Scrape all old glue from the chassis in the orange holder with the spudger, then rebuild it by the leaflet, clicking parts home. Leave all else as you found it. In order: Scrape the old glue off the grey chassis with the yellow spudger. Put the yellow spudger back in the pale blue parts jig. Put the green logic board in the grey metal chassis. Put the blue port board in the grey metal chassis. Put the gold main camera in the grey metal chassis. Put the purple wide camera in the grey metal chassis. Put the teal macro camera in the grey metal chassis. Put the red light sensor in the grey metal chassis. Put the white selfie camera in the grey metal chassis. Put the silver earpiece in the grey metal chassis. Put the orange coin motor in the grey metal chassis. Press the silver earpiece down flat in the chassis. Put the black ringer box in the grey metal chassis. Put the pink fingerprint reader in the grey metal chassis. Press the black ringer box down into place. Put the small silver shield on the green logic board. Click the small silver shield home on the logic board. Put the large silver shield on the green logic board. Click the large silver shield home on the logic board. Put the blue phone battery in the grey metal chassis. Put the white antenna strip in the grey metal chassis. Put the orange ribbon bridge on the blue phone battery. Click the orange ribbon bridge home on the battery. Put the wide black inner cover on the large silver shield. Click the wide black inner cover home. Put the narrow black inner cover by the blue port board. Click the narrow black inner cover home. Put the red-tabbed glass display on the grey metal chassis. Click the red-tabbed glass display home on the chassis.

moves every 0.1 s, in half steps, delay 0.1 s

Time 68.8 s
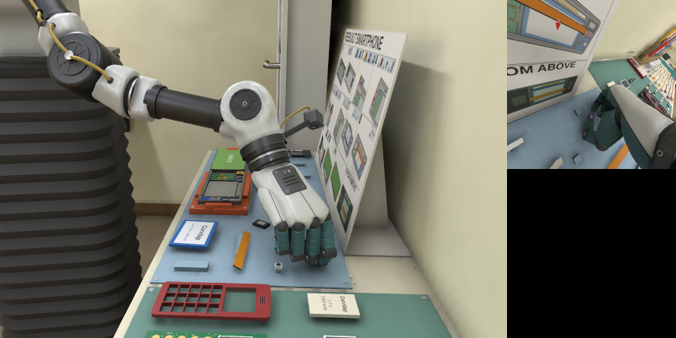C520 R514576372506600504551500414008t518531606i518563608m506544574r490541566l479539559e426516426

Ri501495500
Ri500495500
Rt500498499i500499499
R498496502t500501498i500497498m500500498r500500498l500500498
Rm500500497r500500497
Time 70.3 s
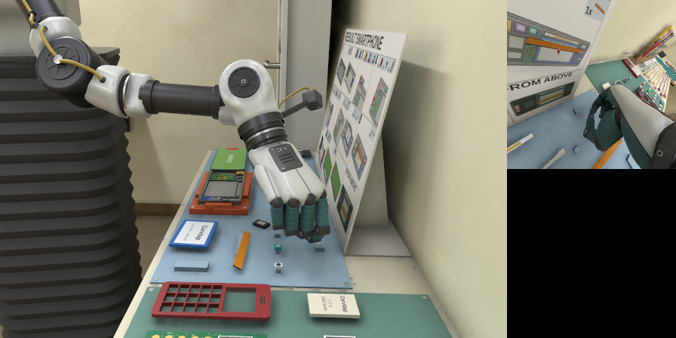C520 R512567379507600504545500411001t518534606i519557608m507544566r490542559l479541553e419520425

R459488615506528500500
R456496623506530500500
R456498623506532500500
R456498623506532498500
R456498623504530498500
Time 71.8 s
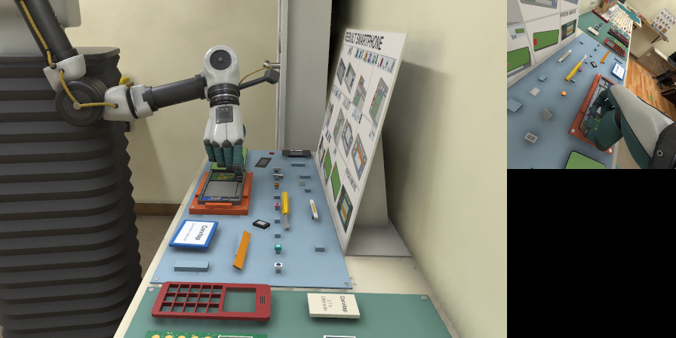C520 R489570441513599507497507400001t518534606i519557608m507544566r490542558l478541553e405537468

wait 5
R500502502
R502506502500502500500
R502506502500504500500
R500504502
hold
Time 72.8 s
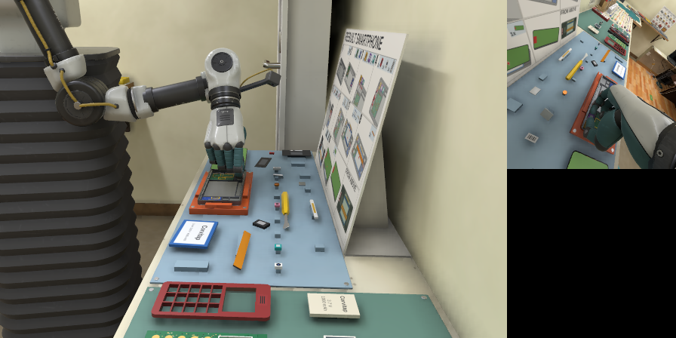C520 R490571442513599507495508400001t518534606i519557608m507544566r490542558l478541553e405537468

hold
hold
Rt500502499i500498499
Rt501500500i500499500
Rt500498500i500502500
Rt500496501i500504500
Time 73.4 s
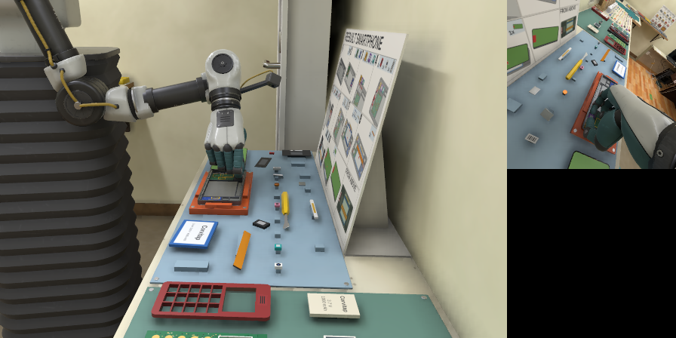C520 R490571442513599507495508400002t518534606i519557608m507544566r490542558l478541553e405537468

Rt500497500i500505500m500500501r500500501l500500501
Rt500499500m500500504r500500503l500498503
Ri499502500m500500506r500500504
Rm500500506l500500502
Rr500500502l501500502
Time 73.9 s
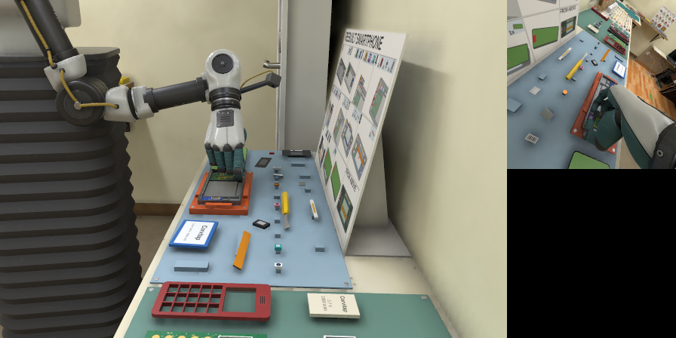C520 R490571442513599507495508400007t518531607i518562608m507544571r490542561l478540556e405537468

Rt500501500r500500502
Rm500500502r500500502l500500502
R500488500l500500502
R500474496500496500500r500499501
R504468476500482500500r500499501
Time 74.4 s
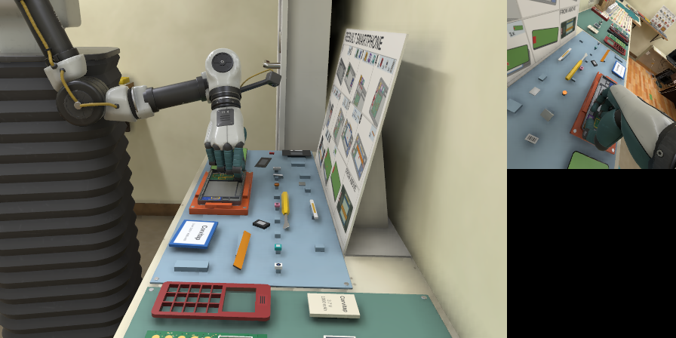C520 R490569441513599507496508400006t518532607i518562608m507544574r490542564l478540559e406537468

R511474445498464500500
R517484423496448500500r500499501l501499501
R519492417496440500500
R517494421496436500500
R515496427496436500500
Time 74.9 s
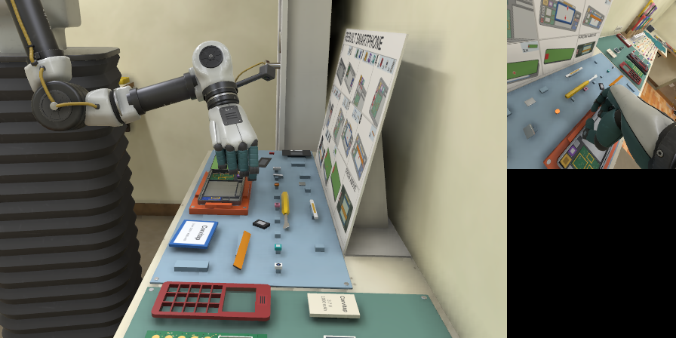C520 R494566424509599510536506407006t518532607i518562608m507544574r490540566l479539560e403537450

R516496433498436500500
R516496433498434500500
R514496433496436498500
R514496433496436496500
R516498431498436498500
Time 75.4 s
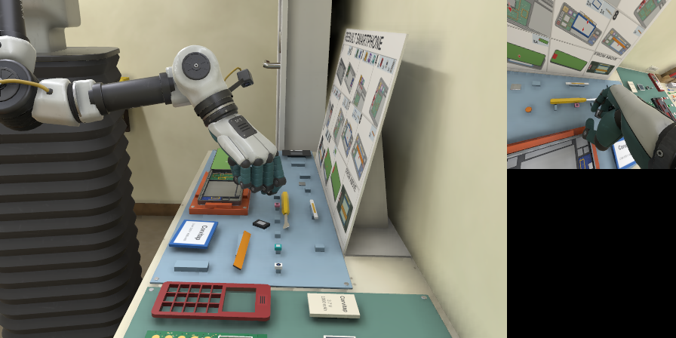C520 R498566404502600510586503448006t518532607i518562608m507544574r490540566l479539560e395523415

R516498429498436498500
R518496429498440496500
R516496431498446496500
R514496435498450498500
R514498437498456498500
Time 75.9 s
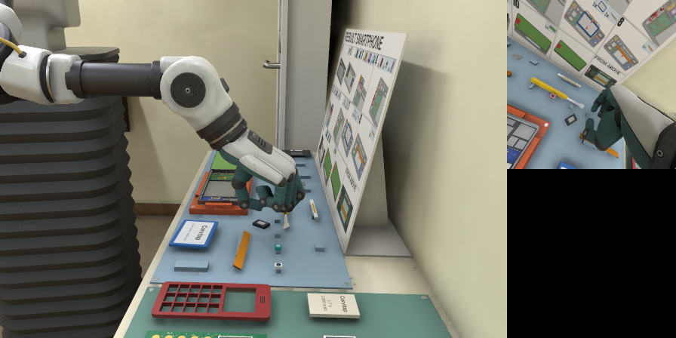C520 R503566385499600508600501499006t518532607i518562608m507544574r490540566l479539560e402509403

R514500441498462496500
R509506459500476498500
R505510480500488498500
R500508494
R496500500498500500500
